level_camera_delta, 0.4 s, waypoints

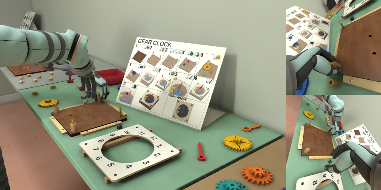R -178 310 803, 0 100 0, 16 0 99, 33, tips 13 16 105, 18 62 105, 3 61 105. L -194 432 1106, -4 100 -4, -97 -3 25, 12, tips 13 -25 105, 18 -49 105, 3 -49 105. Base. Camera 461, -1 36 93, 100 2 0

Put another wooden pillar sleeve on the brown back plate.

R501500500t500500500i500500500m500500500 L501502501500500500504t500502500i500498500m500499500 B500500500
